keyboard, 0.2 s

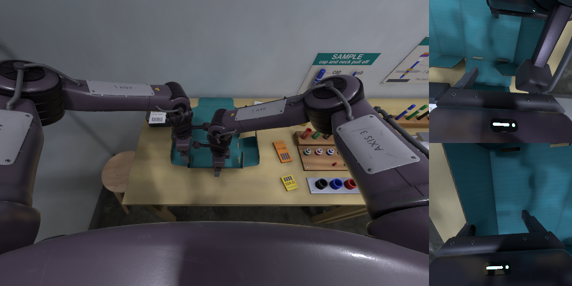R 11 711 332, -5 100 0, 0 0 100, 95. L -112 640 365, 0 100 0, 1 0 -100, 100. Base. Head 0 58. Camera 1527, 0 85 53, 100 0 0

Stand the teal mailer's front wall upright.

R> s4 x9 L> s4 x1
